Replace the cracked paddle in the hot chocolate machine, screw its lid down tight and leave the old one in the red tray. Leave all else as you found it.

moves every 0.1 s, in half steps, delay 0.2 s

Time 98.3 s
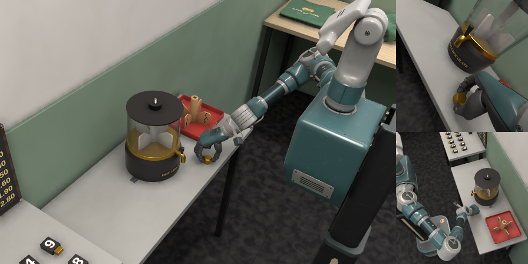C540 R531759526500600500400500504026t515524625i524565626m506566625r490540566l479539560e618672563

R501500497t501516496i499493498m500492497r500500497l501501497
Rt501515496r500500497
Rr500500497l500500498
Rr500500497l500500498
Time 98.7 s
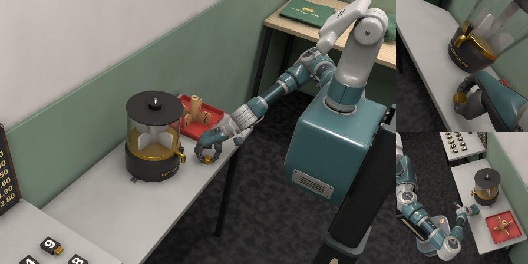C540 R531760526500600500400500504024t515526624i524564625m506565625r490540561l479540555e618672563

hold
Rr500501497l500501498
R501484497
R501454497
R498420496t501516496r499501499l500501498
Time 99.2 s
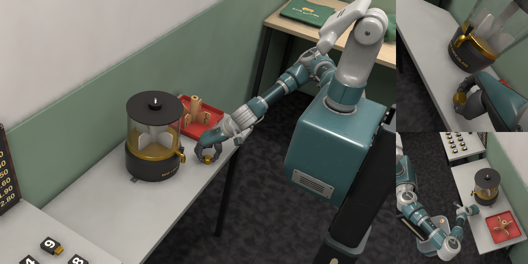C540 R531759526500600500400500504024t515526624i524564625m506565625r490541557l479541552e619672563

R496394497t501515496
R495384496t501517495i499492497r499501499
R494380497t502519495m499491497r500502499
R488380495t502521494i498490497m499490496
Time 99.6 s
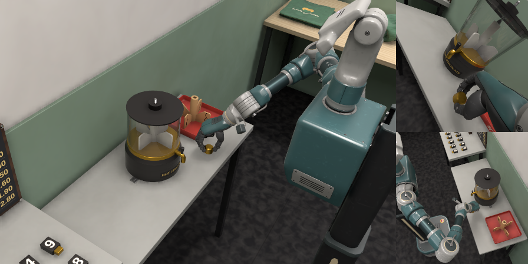C540 R530740526500600501400500504024t515526624i524564625m506565625r490542556l478542551e623663564

R485380494e505446504
R480382493499498498500e495452503
R476384493
R467386493
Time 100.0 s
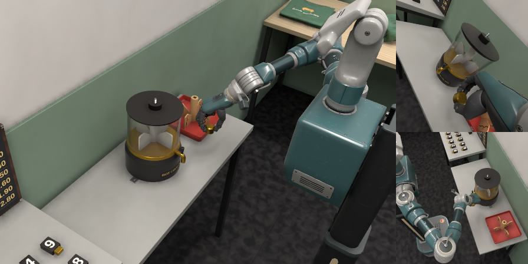C540 R528716526500600500400500504023t515526624i523564625m505565625r490543556l478542550e623653565

R457390492
R445396491e449454498
R433406486e436454496
R419422485e423462492
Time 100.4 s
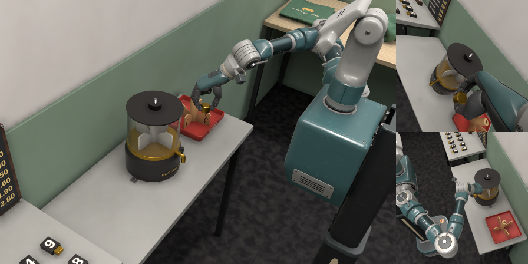C540 R519694525500600500400500504023t515526624i523564625m505565625r490543556l478542550e616645565

R406442483e407470485
R395462482501498502500e402476479
R389474481
R394488481
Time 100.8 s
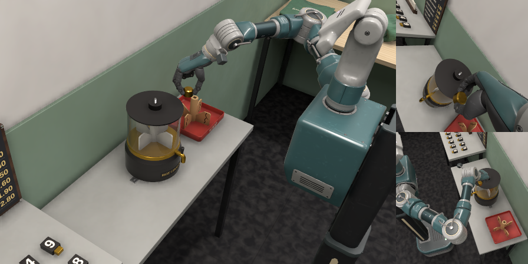C540 R501681522501600500400501503023t515526624i523564625m505565625r490543556l478542550e598638563

R408506482
R434522488
R467532493
R491528496
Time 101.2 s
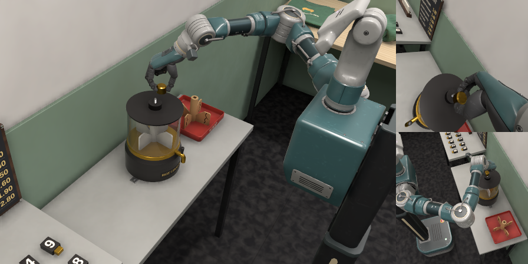C540 R482682519500600500400500503023t515526624i523564625m505565625r490543556l478542550e581637558

R501514497
R501502497
hold
hold
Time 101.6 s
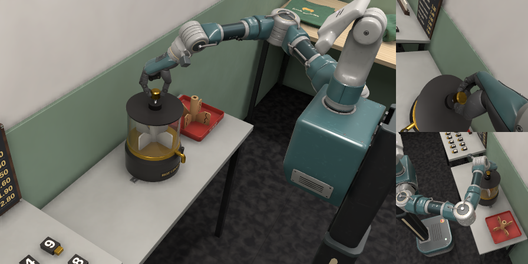C540 R481685519500600500400500503023t515526624i523564625m505565625r490543556l478542550e580639557

R501502497
R502506495
R502508495
R502510495
R501510497
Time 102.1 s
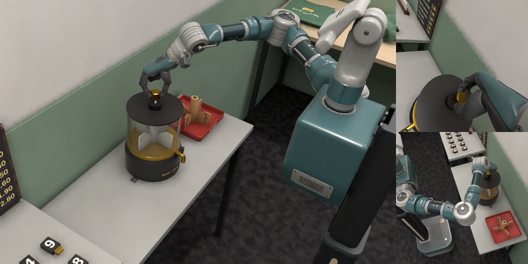C540 R481687519500600500400500503023t515526624i523564625m505565625r490543556l478542550e580640557

R501510497
R501508497t501520494
R501508497
R501508497
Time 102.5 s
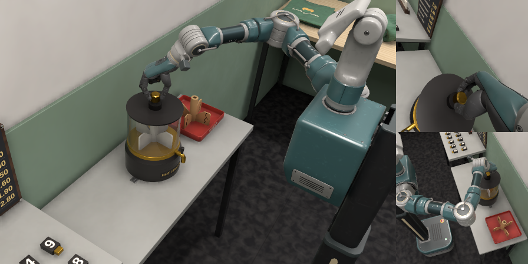C540 R481689519500600500400500503023t515526624i523564625m505565625r490543556l478542550e580641557

R501510497
R499508498
hold
R499498498
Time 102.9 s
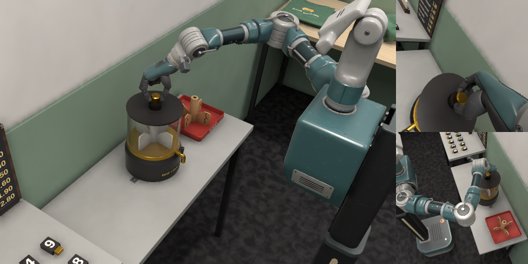C540 R481690519499600500400499503023t515526624i523564625m505565625r490543556l478542550e579641558

hold
hold
Ri499491497m501492497
hold
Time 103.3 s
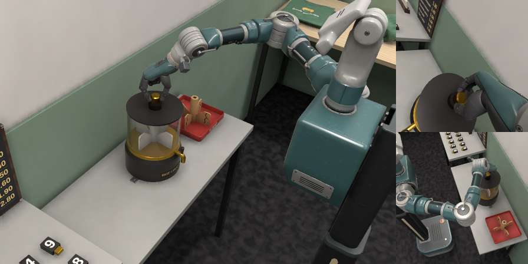C540 R481690519500600500400500503023t515526624i524564625m506565625r490543556l478542550e579641557

hold
R501500497502520499500
R501502497502544499500
R500504496502576499500e461496478
R498502496502600499500
R498502496502616499500
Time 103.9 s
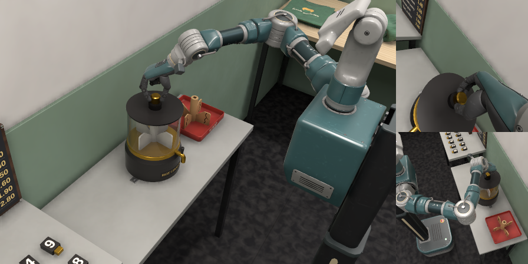C540 R481690519500600500405500530023t514526624i524563625m507565625r490543556l478542550e576640556

R498502496502624499500
R499502498502626499500
R501502497502624499500t505521494m499490497e418472417
R501502497501624497500e422450403
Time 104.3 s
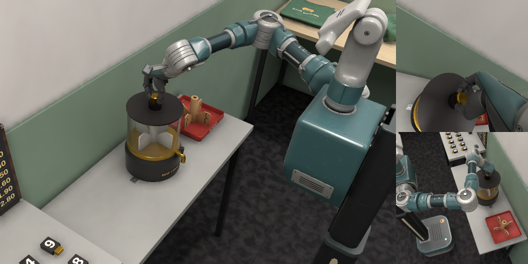C540 R480690519500600500457500590023t512526624i524563625m507566625r490543556l478542550e560638545

R503502496503626496500e430440392
R501502497501626497500e438462395
R501500497502624499500e446498409
R501502497500612500500e454524429
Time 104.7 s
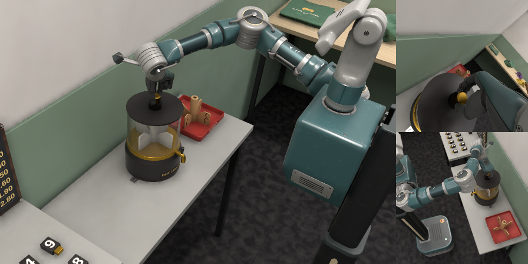C540 R480690519500600500541500591023t513527624i524563625m506566625r490543556l478542550e546628526

R504504498499598498500t506520494m499489496e461520433
R504504498499582498500t504515496i499493498m499491497e469506430
R501502497500554500500t501505499i500498500m500497500
R500502496498526501500t499500500i500501500m501501500e487508473
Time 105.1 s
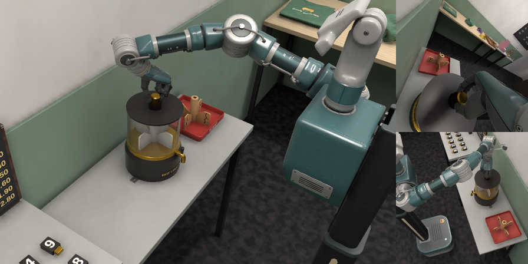C540 R481690520501600500590499544022t515527624i524563625m506566625r490543556l478542550e538630512

R500502496498508501500t499498500i500501500m501501500
Rt499498500i500502500m500502500
Rt500498500i500502500m500502500
Rt500497500i500503500m500503500
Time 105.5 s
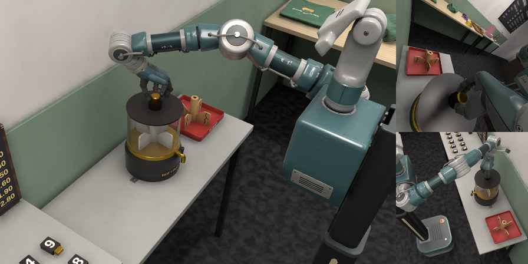C540 R480690520500600501594500533027t514525624i524566625m507569626r490543556l478542550e537630509

Rt500498500i499503500
hold
Ri500502500r500499502l500499501
R505498497t501500500r500496504l501498505
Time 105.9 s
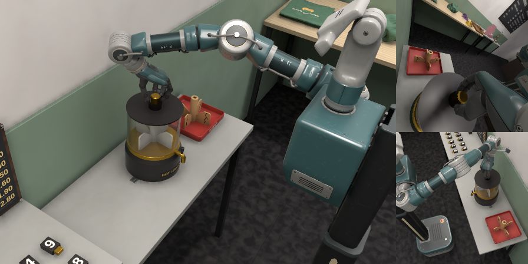C540 R480690519500600500594500533032t514523624i524569625m507572626r490543556l478542550e537630509

Rm500500499r500499505l500499504
Ri500501500r500499503l501498504
R504500498r500501504l500499504
Rl501499504
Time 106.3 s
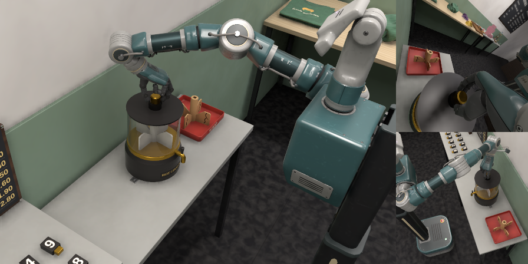C540 R480690519500600500594500533033t514523624i524570625m507571625r490541561l478540555e537630509

Rr500501503
R504498498500476500500r500500502e503496510
R503496496500434500500l500500501e520482537
R502496495498400501500r500499501e533476560
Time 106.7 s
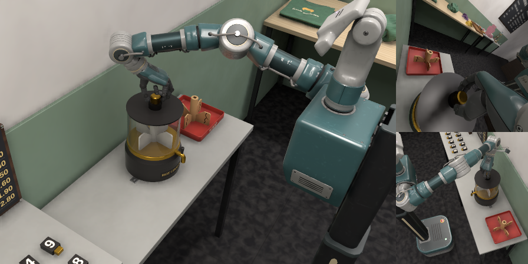C540 R481690519500600500593500538033t514523624i524571625m507572625r490541564l479539559e538629510

R502496495498388501500r500499501
R503498496498386501500
R502498495499386503500e550466562
R502498495498386501500
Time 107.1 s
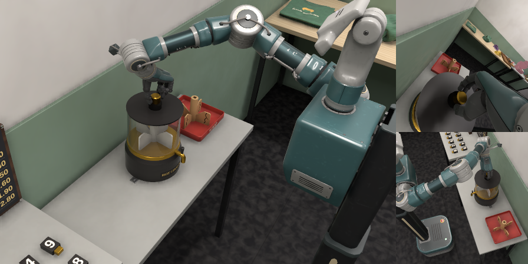C540 R480690519500600500544500590033t514523624i524571625m507572625r490540565l479539559e546622521

R503500496498386501500
R503500496498388501500
R504500495498388501500
R503500496498386501500
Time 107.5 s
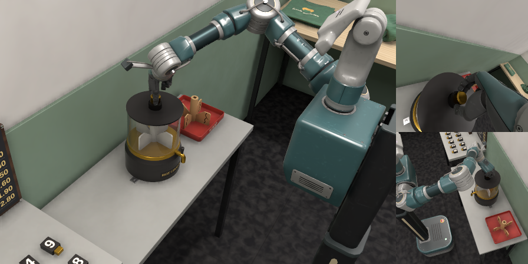C540 R480690519500600500467500594033t514523624i524571625m507572625r490540566l479539559e559617535

R503500496498386501500e577518570
R504500498498390501500
R502500499498400501500
R500500500498412501500t501502500i500497500m500498500
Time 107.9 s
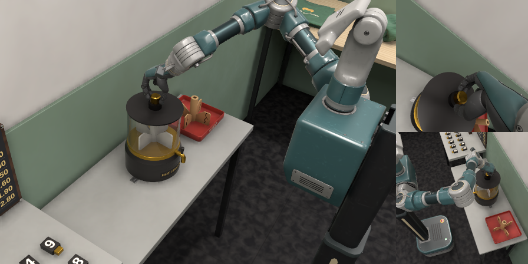C540 R481690519500600501410500543033t514523624i524571625m507572625r490540566l479539559e574620548

R500500500498448501500t501504500i500495500m500495500
hold
R501500497498502501500t500504500i500495500m499500500
R503500496500506500500t500499500i500499500m500499500
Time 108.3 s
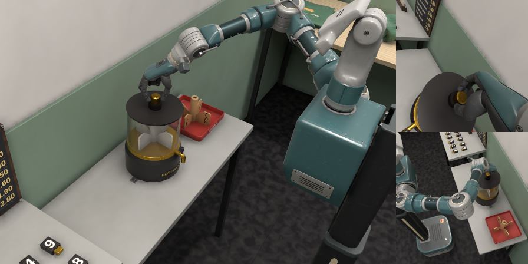C540 R481690519500600501400500504027t515526624i524568626m507569625r490540566l479539559e579625553

R503500496500508500500t501506499i499497499m500496499l500500499
R501500497500514500500t502513497i499494498m500492498r500500497l501500497
R501502497499544498500t501513497i499493498
R501500497501576497500t501513497i499493499m500492498r500500497
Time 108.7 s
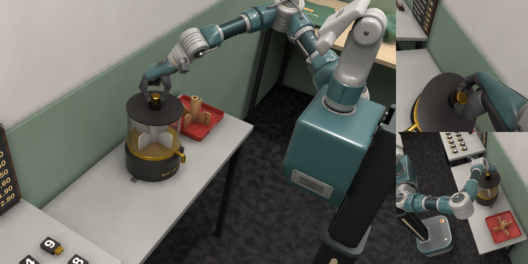C540 R481690519500600500400500510025t515527624i524566625m506568625r490540565l479539558e579624553

R500500496504600498500i499492498r500500497l501500497
R498500496504616498500t501514496m500491497
R499500498502626499500t502516495i498491497m499490496r500500497
R499500498502630499500t502518494i498490497m499490496r500500497l500500498
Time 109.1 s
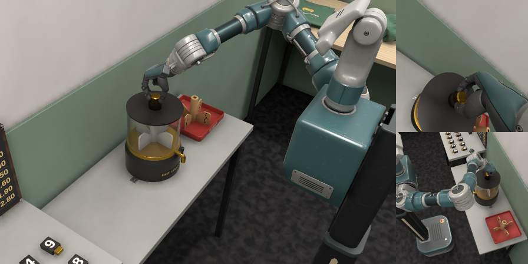C540 R481690519500600500425500566024t514528624i525566625m507568626r490540561l480539555e569619545

R501500497504630498500t503519494
R501500497504630498500r500501498l500501498
R502498499502630499500
R502498499502630499500
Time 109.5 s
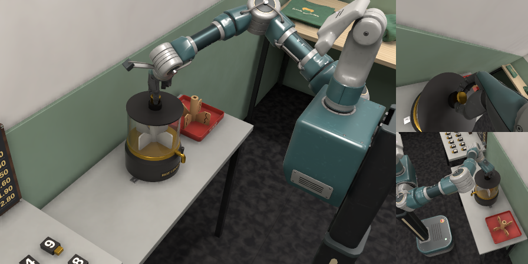C540 R480690519500600500505500600023t515528624i524565625m506567625r491540558l479539553e552621530

R502498499502622499500r499501499l500501499
R504500498501606497500e456542440
R504500500501594497500e465518432
R504500500502572499500t501509498i499495499m500495499e473504437
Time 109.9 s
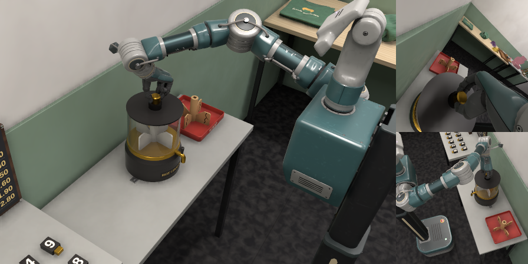C540 R481690519500600500578500563023t515528624i524565625m506567625r490541557l479541551e541630518

R502498499503540501500t499500500i500501500m500501500r501500500l500499500
R502498499501514502500t500499500i500501500m500501500
Rt500499500i500501500m500502500
Rt500498500i500502500m500502500
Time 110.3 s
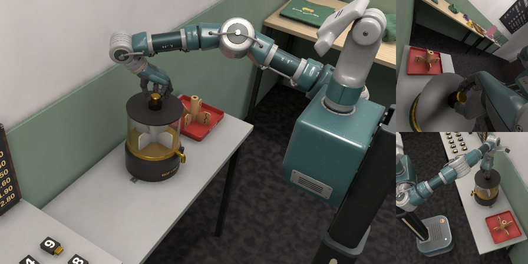C540 R481690519500600500594500533026t515526624i525567625m506569625r491541557l478540551e538630510

Ri500502500m500502500
Rt500498500
R504500498500494500500i500502500r499499502l500500502
R504500498499456498500t500498500i499502500r499499504l500499503e510488518
R504500495500416500500l501499506e524480548
R502496495499390503500r500500506e535472563
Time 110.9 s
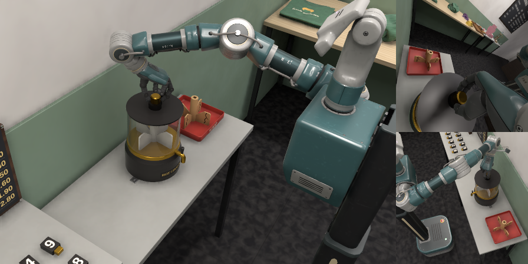C540 R481690519500600500593500536031t515524624i525570625m506571626r490541558l478540552e538629511

R502496495499386503500
R502498495498386501500r500500504l500500502
R502500495498386501500e552470563
R502500495498386501500l500500501
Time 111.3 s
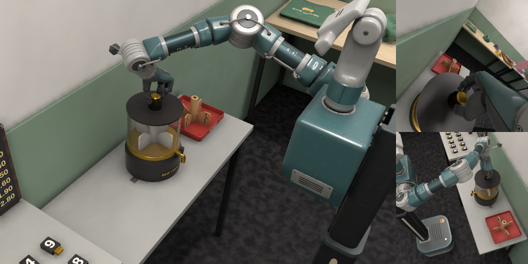C540 R481690519500600500544500590033t515523624i524571625m506571626r490540564l479539558e547621523

R503500496498386501500l500500501
R503500496498386501500
R503500496498386501500
R503500496498388501500
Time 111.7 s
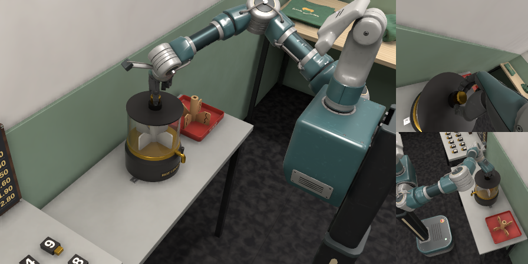C540 R480690519500600500466500594033t515523624i524571625m506571626r490540566l479539559e561617537

R503500496498388501500e572522565
R504500498498396501500
R504500500498404501500
R502500499498428501500t500504500i500495500m500495500
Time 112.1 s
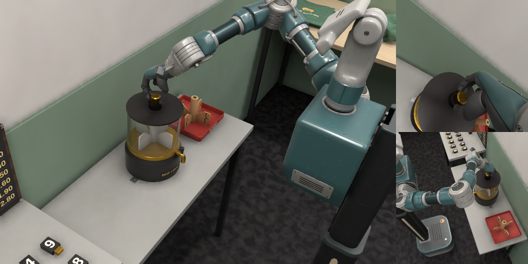C540 R481690519500600500410500543033t515523624i524571625m506571626r490540566l478539559e575621550

hold
R499500498500494500500i500495500m500495500
R501500497500506500500t500503501i500495500m500500499
R503500496500508500500t500499500i500494500
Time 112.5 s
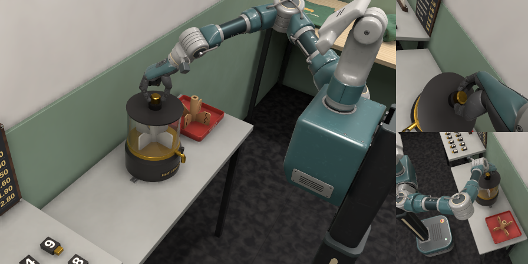C540 R481690519500600500400500504027t515526624i524567626m506568626r490540566l478539559e579625554

R501500497500508500500t501503499i500498499m500496499
R501502497500528500500t501510497i499495498m500492498r500500498l501501498
R501502497499560498500t502517495i498492497m500490497r500500497
R500500496501588497500t501513497i499494498m500493498l501501497
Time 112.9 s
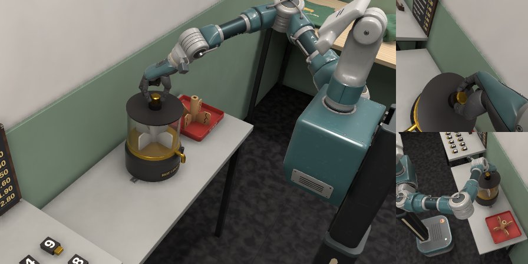C540 R481690519500600500400500509025t515526624i524565626m506567625r490540566l478539559e578624553

R500500496504608498500i499493498m500492497r500500497
R500500496504622498500t501514496i499492498m500491497r500500497l500500498
R501500497504630498500t502516496i498492498m500490497l500500498
R501500497502632499500t502517495i498491497r500500497l500500498
